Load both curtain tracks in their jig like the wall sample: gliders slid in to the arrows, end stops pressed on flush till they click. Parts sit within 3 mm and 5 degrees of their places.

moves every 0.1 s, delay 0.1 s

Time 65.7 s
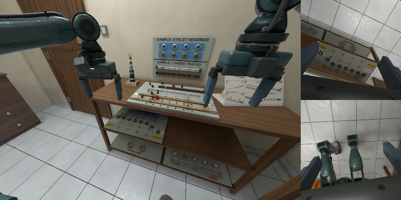C532 R553541306499600500599501488110e608499256 L454552329500600499401500512110e395508284 E507531

hold
R500499500 L500499500
R500495500e500495500 L500495500e500495500
R500489500e500489500 L500489500e500489500
R500484500e500483500 L500484500e500483500
R500480500e500480500 L500480500e500480500
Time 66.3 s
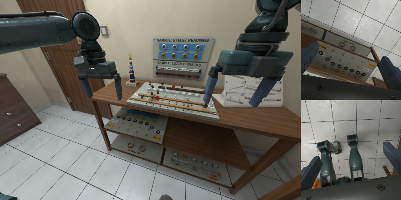C532 R553541306499600500599501488110e608498256 L454551329500600499401500512110e395507284 E507531

R500475500e499478500 L500475500e501478500
R500474500e499478500 L500474500e501478500
R500476500e499478500 L500476500e501478500
R500478500e500479500 L500478500e500479500
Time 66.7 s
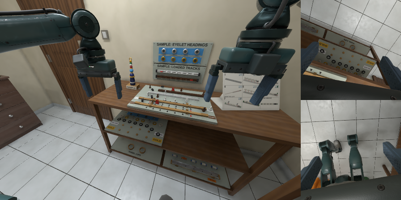C532 R553539306499600500599501488110e607497256 L454550329500600499401500512110e396507284 E507531

R500480500e500480500 L500481500e500480500
R500482500e501481500 L500482500e500481500
R500481500e500480500 L500481500e500480500
R500480500e500480500 L500480500e500480500
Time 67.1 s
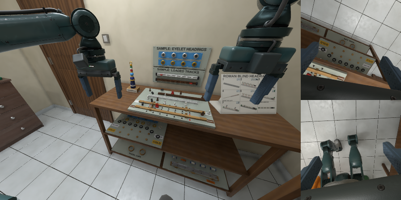C532 R553539306499600500599501488110e607497256 L454550329500600499401500512110e396507284 E507531

R500481500e500480500 L500481500e500480500
R500480500e500480500 L500480500e500480500
R500480500e500480500 L500480500e500480500
R500479500e500480500 L500479500e500480500
